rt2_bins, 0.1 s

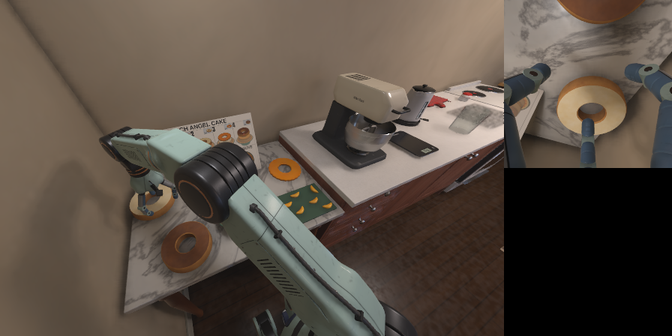R 515 355 138, 1 0 -100, 5 100 0, 92, tips 0 -55 147, 47 27 147, -47 27 147. Base. Camera 44 175 651, 67 -27 -69, -38 -93 0

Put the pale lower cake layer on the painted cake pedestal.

0 128 128 128 128 128 128 90 128 128 128 128 128 128 128 128 128 140 136 128
